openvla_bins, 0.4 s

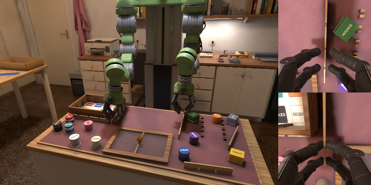R -126 125 935, -8 90 43, 96 19 -22, 0, tips 18 -7 146, 18 8 146, -18 7 146, -18 -7 146. L 212 84 922, 3 91 40, 95 10 -31, 15, tips 18 16 147, 18 -15 147, -18 -15 147, -18 15 147. Base. Camera 1374, -3 -92 -40

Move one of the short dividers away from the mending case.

195 100 112 124 134 115 0 128 128 128 128 128 129 128 128 128 128 128 128 128 128 128 128 128 128 30 128 128 128 128 128 128 128 128 128 128 128 128 128 128 128
